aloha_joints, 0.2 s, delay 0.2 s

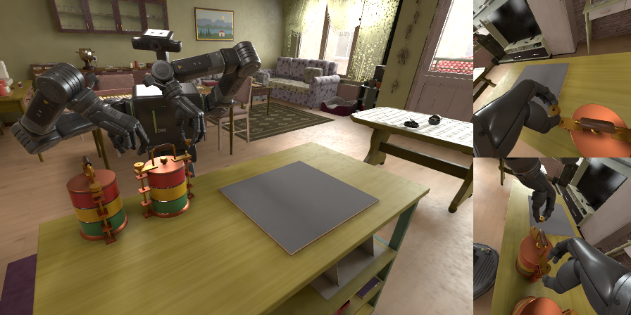R joints 100 38 -54 84 111 -96 -16, 502 -142 232, -19 5 -98, 28 96 -1, 34, tips 15 22 124, 24 72 125, 6 71 125, -10 40 66, -21 39 60. L joints 143 12 -102 104 98 -102 142, 459 27 225, 17 -12 -98, -58 -82 0, 18, tips 15 -29 124, 23 -62 125, 6 -63 125, -10 -43 56, -22 -42 51. Torso joints 169. Base. Camera 1186 -70 508, -85 30 -43, 33 94 1
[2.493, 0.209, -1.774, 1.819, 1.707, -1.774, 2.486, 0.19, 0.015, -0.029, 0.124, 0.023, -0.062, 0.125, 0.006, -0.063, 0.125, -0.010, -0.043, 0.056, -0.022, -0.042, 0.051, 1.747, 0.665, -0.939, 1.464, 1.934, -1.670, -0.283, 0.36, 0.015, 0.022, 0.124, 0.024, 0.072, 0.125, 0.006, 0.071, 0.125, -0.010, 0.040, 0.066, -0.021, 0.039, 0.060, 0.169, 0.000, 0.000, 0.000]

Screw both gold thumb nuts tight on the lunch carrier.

[2.477, 0.176, -1.770, 1.853, 1.716, -1.765, 2.555, 0.04, 0.017, -0.049, 0.117, 0.022, -0.052, 0.122, 0.005, -0.053, 0.121, -0.010, -0.043, 0.056, -0.022, -0.042, 0.051, 1.699, 0.634, -0.950, 1.443, 1.922, -1.653, -0.350, 0.36, 0.015, 0.022, 0.124, 0.024, 0.071, 0.125, 0.006, 0.071, 0.125, -0.010, 0.041, 0.066, -0.021, 0.039, 0.060, 0.169, 0.000, 0.000, 0.000]
